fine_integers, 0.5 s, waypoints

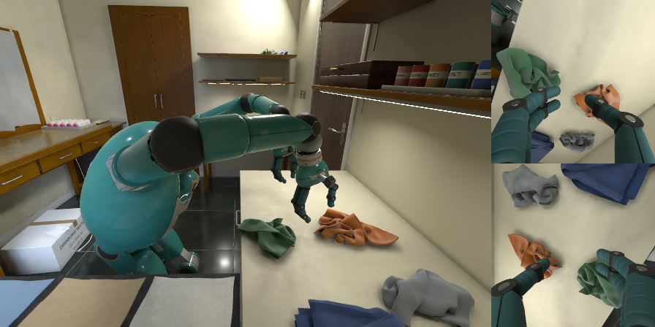R 596 -235 1014, 27 5 -96, -86 -43 -26, 69, tips 0 -44 145, 12 43 147, -12 42 147. L 539 14 997, 19 -8 -98, 80 59 11, 36, tips 0 26 146, 12 -27 147, -12 -27 147. Base. Camera 432 -778 1347, -6 93 -36, 100 7 1
59590,-23521,101355,-24952,15617,-3012,6920,0,-4373,14548,1151,4287,14700,-1152,4226,14698,53899,1369,99681,13318,26094,233,3573,0,2610,14587,1151,-2672,14662,-1151,-2674,14674,0,0,0

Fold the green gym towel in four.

56347,-22959,100082,-24374,17685,-2034,6999,0,-4417,14548,1151,4340,14700,-1152,4278,14699,53852,3424,97129,6786,29773,-4101,2918,0,2362,14580,1151,-2270,14669,-1151,-2308,14681,25,-9,-3
